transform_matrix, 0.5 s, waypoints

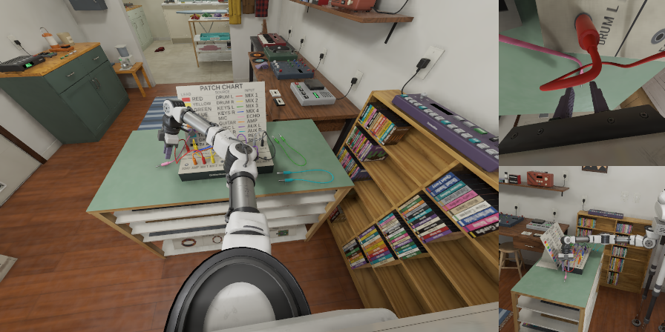R 837 298 825, -17 42 -89, -93 -36 0, 30. Base. Camera 248 -10 1357, 66 -8 -75, -12 -99 0
matrix: 0.324 -0.931 -0.168 0.837 -0.831 -0.365 0.419 0.298 -0.452 0.004 -0.892 0.825; gripper: 0.030
base: 0.000 0.000 0.000

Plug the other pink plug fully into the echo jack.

matrix: 0.151 -0.984 -0.091 0.829 -0.855 -0.176 0.488 0.317 -0.497 0.005 -0.868 0.776
